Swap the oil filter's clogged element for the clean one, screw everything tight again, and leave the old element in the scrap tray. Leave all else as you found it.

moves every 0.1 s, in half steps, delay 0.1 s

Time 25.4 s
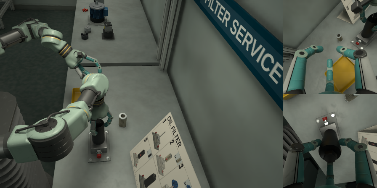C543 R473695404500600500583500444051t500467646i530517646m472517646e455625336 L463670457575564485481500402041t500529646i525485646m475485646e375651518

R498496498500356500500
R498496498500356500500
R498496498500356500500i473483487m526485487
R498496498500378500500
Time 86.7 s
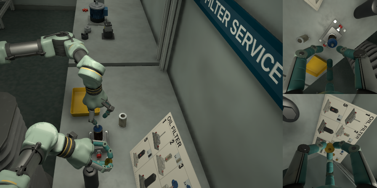C543 R490673350573567515568426500020t500482645i515509645m484509645e437611276 L473684406503600500480501402041t500529646i525485646m475485646e431635463

L498550494500500502500
L498544498
L496532500
R498496502
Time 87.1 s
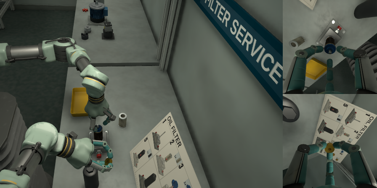C543 R490673350573567515568426500020t500482645i515509645m484509645e437611276 L474692403500600500479500402041t500529646i525485646m475485646e432640460

L498504502
hold
hold
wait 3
R498498504 L496498504
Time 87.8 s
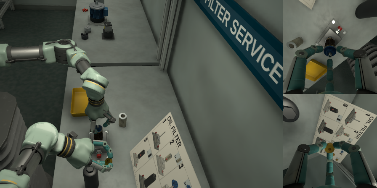C543 R490673351573567515568426500020t500482645i515509645m484509645e437611276 L474695403500600500479500402041t500529646i525485646m475485646e432641460

L496498506
Ri483490490
hold
hold
hold
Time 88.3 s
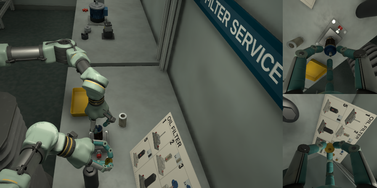C543 R490673351573567515568426500020t500482645i516509645m484509645e437611276 L473695404500600500479500402041t500529646i525485646m475485646e432641461

L498500500t500496500i496503500m504503500
L498502500
Lt500496500i496503500m504503500
Lt500496500i496502500m504502500
Lt500496500i496502500m504502500
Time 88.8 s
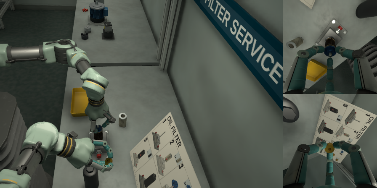C543 R490673351573567515568426500020t500482645i516509645m484509645e437611276 L474695404500600500479500402033t500525646i521488647m479488647e432642461

L496498502t500496500i496502500m504502500
Lt500496500i496503500m504503500
Lt500496500i496503500m504503500
Lt500496500i496503500m504503500
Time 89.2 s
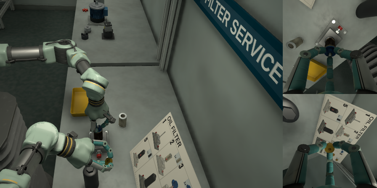C543 R490673351573567515568426500020t500482645i516509645m484509645e437611276 L473696404500600500479500402023t500520646i517490647m483490647e432642461

Lt500499500i497501499m503501499
Lt500496498i493503496m507504496
L498498502t500493496i489506494m511506494
L498488502t500492496i488506493m512507493
L498476502
